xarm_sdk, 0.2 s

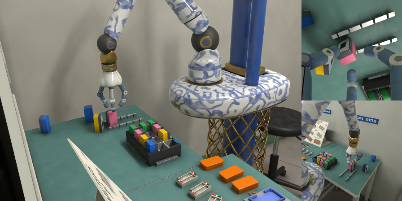R 441 -92 90, 0 0 -100, -64 77 0, 48, tips 0 -32 147, 28 16 147, -28 16 147. Base. Camera 791 946 553, -41 -83 -38, -89 46 -4
arm.set_servo_cartesian([441.5, -92.5, 89.5, -180.0, 0.0, -140.6])
arm.set_gripper_position(286)
arm.move_thumb(0.0, -31.6, 146.6)
arm.move_index(27.9, 15.9, 146.6)
arm.move_middle(-27.6, 15.9, 146.5)
base.move(0.0, 0.0, 0.0)

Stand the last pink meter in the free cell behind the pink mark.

arm.set_servo_cartesian([442.7, -91.6, 86.4, -179.9, 0.0, -140.6])
arm.move_thumb(0.0, -31.7, 146.6)
arm.move_index(28.1, 15.9, 146.5)
arm.move_middle(-28.2, 15.9, 146.4)
base.move(-0.1, 0.1, 0.0)
